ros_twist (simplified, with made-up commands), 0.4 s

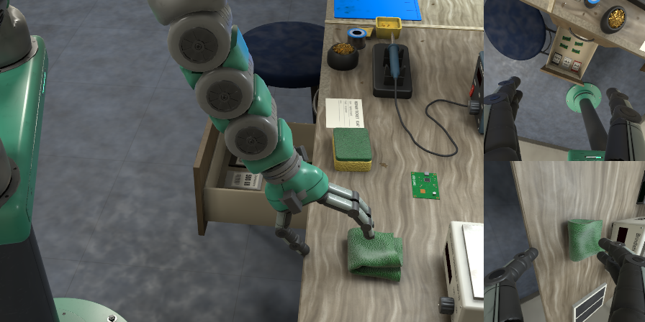R 608 -367 801, 48 -14 -86, 83 -25 50, 92, tips 0 -50 146, 12 59 146, -12 60 147. L 641 344 978, 0 0 -100, 2 -100 0, 126, tips 0 75 145, 12 -74 147, -12 -74 147. Camera 364 -1091 1553, 12 77 -62, 99 -16 -2

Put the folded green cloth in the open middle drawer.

right_twist: {linear: {x: -0.012, y: 0.006, z: 0.014}, angular: {x: 0.00, y: 0.00, z: 0.00}}
right_gripper: {position: 0.121}
right_thumb: {thumb_x: 0.000, thumb_y: -0.010, thumb_z: 0.000}
right_index: {index_x: 0.000, index_y: 0.015, index_z: 0.000}
right_middle: {middle_x: 0.000, middle_y: 0.017, middle_z: 0.001}
left_twist: {linear: {x: 0.000, y: 0.000, z: 0.000}, angular: {x: 0.00, y: 0.00, z: 0.00}}
left_gripper: {position: 0.126}
left_thumb: {thumb_x: 0.000, thumb_y: 0.000, thumb_z: 0.000}
left_index: {index_x: 0.000, index_y: 0.000, index_z: 0.000}
left_middle: {middle_x: 0.000, middle_y: 0.000, middle_z: 0.000}
